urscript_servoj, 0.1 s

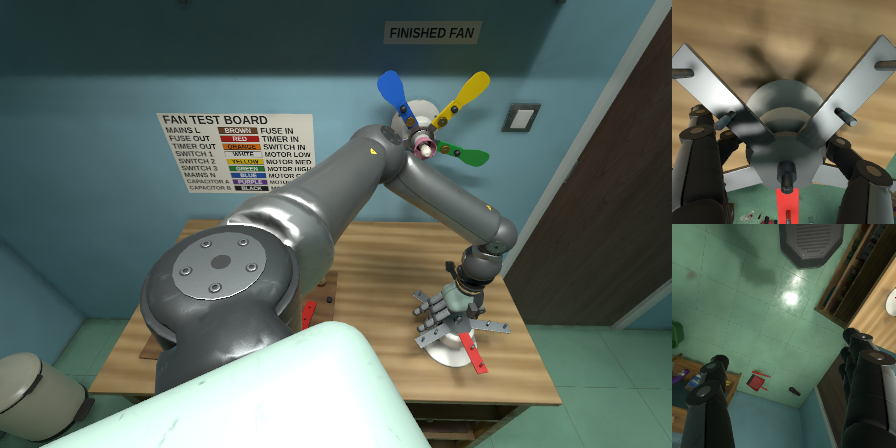R joints -39 142 49 102 -77 36 54, 522 -270 453, 0 0 -100, 0 100 0, 126, tips 0 -75 145, 23 74 147, 0 74 147, -23 74 147. L joints 86 42 -118 86 -60 -2 -69, 541 306 79, 0 2 -100, 92 -40 0, 77, tips 0 53 145, 23 -86 142, 0 -42 146, -23 -86 142. Torso joints 875. Base. Head 64 42. Camera 93 75 788, 32 66 -67, 90 -44 0
servoj([-0.6819, 2.4855, 0.8610, 1.7784, -1.3485, 0.6312, 0.9447]) # right
rq_move(0) # right
set_thumb([0.000, -0.075, 0.145]) # right
set_index([0.023, 0.074, 0.147]) # right
set_middle([0.000, 0.074, 0.147]) # right
set_ring([-0.023, 0.074, 0.147]) # right
servoj([1.5045, 0.7385, -2.0622, 1.5021, -1.0391, -0.0301, -1.2076]) # left
rq_move(99) # left
set_thumb([0.000, 0.053, 0.145]) # left
set_index([0.023, -0.086, 0.142]) # left
set_middle([0.000, -0.042, 0.146]) # left
set_ring([-0.023, -0.086, 0.142]) # left
set_torso([0.875])
set_base([0.000, 0.000, 0.0000])
set_head([1.1138, 0.7387])

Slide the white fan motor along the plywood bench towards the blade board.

servoj([1.4999, 0.7454, -2.0615, 1.5055, -1.0344, -0.0244, -1.2118]) # left
rq_move(98) # left
set_index([0.023, -0.088, 0.142]) # left
set_middle([0.000, -0.043, 0.146]) # left
set_ring([-0.023, -0.088, 0.142]) # left
set_base([0.000, 0.000, 0.0001])
